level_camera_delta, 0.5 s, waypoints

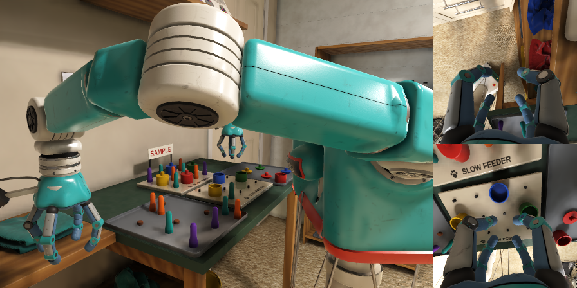R 62 227 1113, -3 100 -2, 100 3 7, 40, tips 0 -26 123, 27 0 123, 0 27 123, -26 0 123. L -251 252 453, -1 100 0, -100 -1 -5, 60, tips 0 37 123, 37 0 123, 0 -37 123, -37 0 123. Base. Camera 363, 0 16 99, 100 -1 0

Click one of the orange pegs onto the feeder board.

R410488412499502500476t500504500i495500499m500496500r505500499 L500500500499499499501t500501500i501500500m500500500r500500500 B500500501
